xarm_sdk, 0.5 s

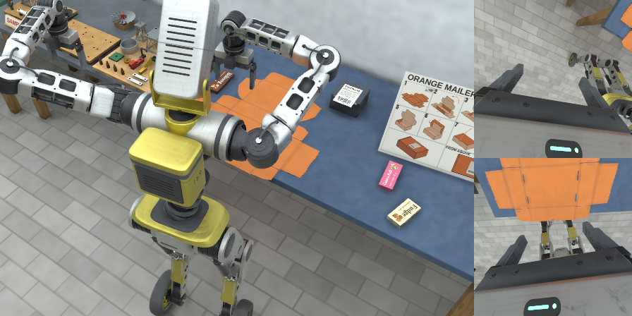R 341 -19 316, 0 0 -100, 0 -100 0, 110. L 208 533 327, 0 0 -100, 0 -100 0, 110. Base. Camera -741 -505 1285, 60 27 -75, 40 -92 -1
right.set_servo_cartesian([340.7, -18.9, 316.1, -179.9, 0.0, -0.1])
right.set_gripper_position(850)
left.set_servo_cartesian([208.1, 533.0, 327.5, -180.0, 0.0, 0.0])
left.set_gripper_position(850)
base.move(0.0, 0.0, 0.0)

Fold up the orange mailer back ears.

right.set_servo_cartesian([341.1, -18.2, 315.9, -179.9, 0.0, -0.1])
left.set_servo_cartesian([208.0, 533.9, 327.6, -180.0, 0.0, 0.0])
base.move(-44.3, 3.8, -7.4)
